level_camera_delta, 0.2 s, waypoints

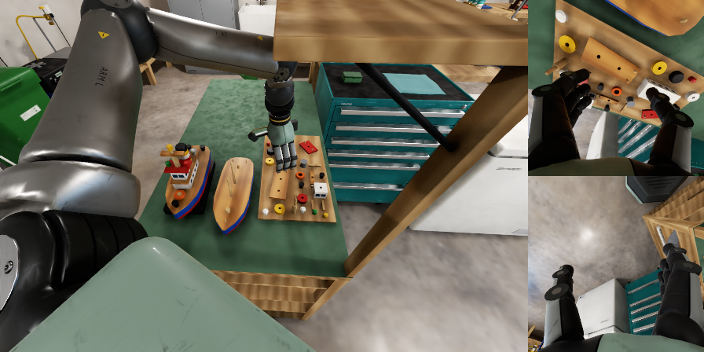R 508 333 -20, -1 100 0, -84 -1 54, 126, tips 0 -75 145, 23 74 147, 0 74 147, -23 74 147. L 53 473 503, 7 100 2, -29 0 96, 84, tips 0 56 146, 23 -46 147, 0 -46 147, -23 -46 147. Base. Head 33 48. Camera 1466, 0 75 66, 100 0 0

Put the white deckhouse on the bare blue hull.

R500500500499500499500 L510509543502467497484t500491499i500507499m500507499r500507499 B500500500
